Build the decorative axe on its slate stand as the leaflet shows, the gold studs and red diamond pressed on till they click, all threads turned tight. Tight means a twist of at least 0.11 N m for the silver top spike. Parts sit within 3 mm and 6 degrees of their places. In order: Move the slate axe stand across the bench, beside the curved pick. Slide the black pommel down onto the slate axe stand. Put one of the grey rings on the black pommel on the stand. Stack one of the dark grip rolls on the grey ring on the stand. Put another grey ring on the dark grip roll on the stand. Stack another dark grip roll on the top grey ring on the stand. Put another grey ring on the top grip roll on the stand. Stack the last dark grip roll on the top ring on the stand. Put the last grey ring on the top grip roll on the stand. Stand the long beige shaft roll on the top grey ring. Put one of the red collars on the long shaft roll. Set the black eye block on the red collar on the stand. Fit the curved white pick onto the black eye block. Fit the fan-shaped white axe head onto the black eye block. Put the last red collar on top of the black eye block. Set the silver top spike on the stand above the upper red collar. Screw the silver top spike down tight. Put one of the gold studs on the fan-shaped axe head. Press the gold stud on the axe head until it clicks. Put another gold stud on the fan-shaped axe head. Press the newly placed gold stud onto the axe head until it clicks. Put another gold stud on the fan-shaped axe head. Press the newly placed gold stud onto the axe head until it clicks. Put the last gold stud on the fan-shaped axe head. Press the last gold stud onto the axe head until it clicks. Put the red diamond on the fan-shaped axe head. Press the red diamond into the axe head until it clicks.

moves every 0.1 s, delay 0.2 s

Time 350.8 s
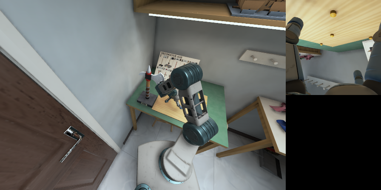C550 R591663380570567524522447582150t500417658i622500640m500585658r378500640e549563330

Rt500511500m500489500
Rt500511500m500489500
Rt500512500m500489500
Rt500511500m500489500
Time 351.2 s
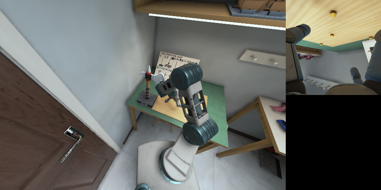C550 R591663380570567524522447582125t500429658i624500638m500573658r376500638e549563330

Rt500511500m500489500
Rt500512500m500489500
Rt500512500m500489500
Rt500512500m500488500
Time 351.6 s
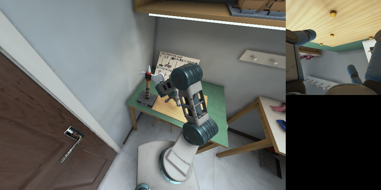C550 R591663380570567524522447582099t500443658i624500638m500560658r376500638e549563330

Rt500512500m500488500
Rt500512500m500488500
Rt500513500m500487500
Rt500513500m500487500
